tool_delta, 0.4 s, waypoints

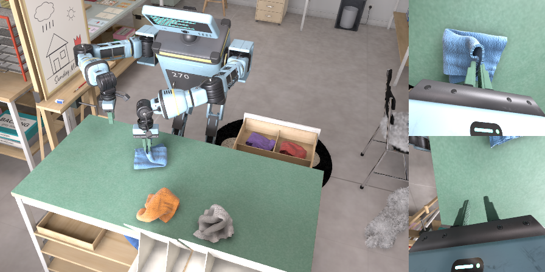R -398 1077 1453, 0 100 1, 7 1 -100, 31. L -221 1149 1329, 1 100 -8, -100 1 -6, 7. Base. Camera 2019, 2 63 78, 100 -4 0

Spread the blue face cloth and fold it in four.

R500500500500500500500 L500526523500500500501 B500500500
